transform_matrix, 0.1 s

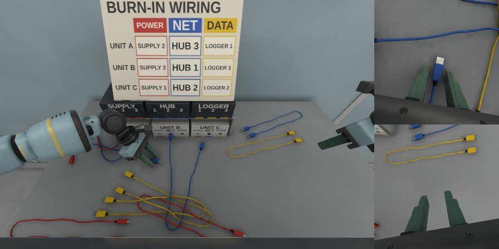R 410 -384 200, 29 10 -95, 34 -94 0, 28. L 465 131 15, -14 -48 -87, -96 29 0, 28. Base. Head 0 48. Camera 164 0 546, 67 0 -74, 0 -100 0
right matrix: 0.893 0.341 0.294 0.410 0.325 -0.940 0.104 -0.384 0.312 0.003 -0.950 0.200; gripper: 0.028
left matrix: -0.249 -0.958 -0.140 0.465 -0.830 0.286 -0.478 0.131 0.499 -0.003 -0.867 0.015; gripper: 0.028
base: 0.000 0.000 0.000
head: 0.001 0.837

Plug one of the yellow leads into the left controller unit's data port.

right matrix: 0.893 0.341 0.294 0.410 0.325 -0.940 0.104 -0.384 0.312 0.002 -0.950 0.199
left matrix: -0.250 -0.958 -0.140 0.465 -0.830 0.286 -0.478 0.131 0.498 -0.003 -0.867 0.014; gripper: 0.000
